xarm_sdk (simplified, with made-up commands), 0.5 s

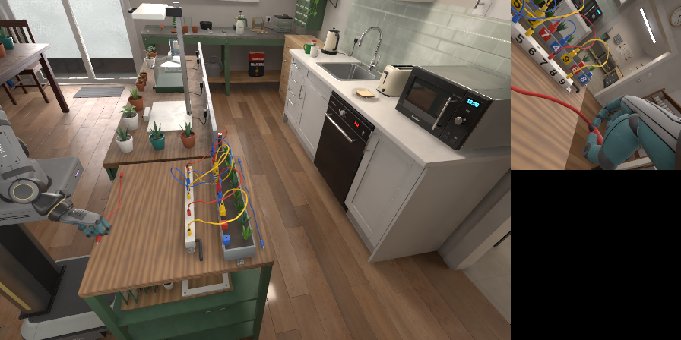R 366 -294 947, 15 -20 -97, 94 -26 20, 2, tips 14 28 90, 17 47 92, 6 37 54. Base. Camera 665 -833 1595, 22 75 -63, 97 -24 6
arm.set_servo_cartesian([365.9, -294.0, 947.3, 168.0, 8.5, 72.8])
arm.set_gripper_position(21)
arm.move_thumb(14.5, 27.6, 90.0)
arm.move_index(17.4, 47.3, 91.9)
arm.move_middle(5.8, 37.0, 53.5)
base.move(0.0, 0.0, 0.0)

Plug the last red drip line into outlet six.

arm.set_servo_cartesian([448.3, -236.0, 982.3, 157.4, -19.6, 55.4])
arm.set_gripper_position(0)
arm.move_thumb(16.9, 41.1, 83.7)
arm.move_index(17.9, 34.8, 83.4)
base.move(0.0, 0.1, 0.0)
